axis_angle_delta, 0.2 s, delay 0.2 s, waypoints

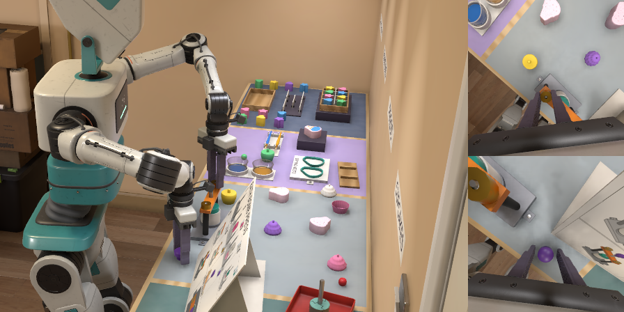R 325 -160 15, 0 0 -100, 36 -93 0, 56. L 412 86 121, 0 0 -100, 68 -74 0, 27. Base. Camera 444 -1747 1049, 1 91 -42, 100 0 4

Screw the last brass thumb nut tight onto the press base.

right position: 0.0 0.0 0.0
left position: 0.0 0.1 -0.2; rotation: 0.00 0.00 -1.00 29.0; gripper: 0.0
base: 0.0 0.0 0.0
